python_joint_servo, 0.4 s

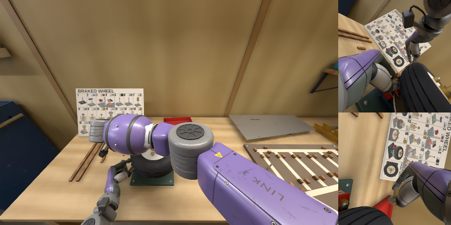R joints 100 -22 -96 50 28 -80 21, 582 162 948, 40 -66 -64, 75 63 -19, 8, tips 15 31 124, 15 63 125, 7 43 74, -10 41 66. L joints 0 27 -18 124 128 30 -25, 443 154 907, 77 -61 -18, -62 -79 3, 2, tips 15 -34 124, 16 -58 125, 6 -45 63, -10 -43 56. Torso joints 454. Base. Head 0 34. Camera 165 0 1357, 83 0 -57, 0 -100 0
right.servo_j([1.740, -0.391, -1.675, 0.873, 0.495, -1.403, 0.365])
right.gripper.move(0.008)
right.move_thumb(0.015, 0.031, 0.124)
right.move_index(0.015, 0.063, 0.125)
right.move_middle(0.007, 0.043, 0.074)
right.move_ring(-0.010, 0.041, 0.066)
left.servo_j([-0.002, 0.474, -0.322, 2.162, 2.232, 0.530, -0.438])
left.gripper.move(0.002)
left.move_thumb(0.015, -0.034, 0.124)
left.move_index(0.016, -0.058, 0.125)
left.move_middle(0.006, -0.045, 0.063)
left.move_ring(-0.010, -0.043, 0.056)
torso.move(0.454)
base.move(0.000, 0.000, 0.000)
head.move(0.001, 0.600)

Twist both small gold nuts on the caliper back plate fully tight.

right.move_ring(-0.010, 0.041, 0.065)
left.servo_j([-0.005, 0.475, -0.319, 2.164, 2.230, 0.528, -0.435])
left.gripper.move(0.007)
left.move_thumb(0.015, -0.031, 0.124)
left.move_index(0.016, -0.061, 0.126)
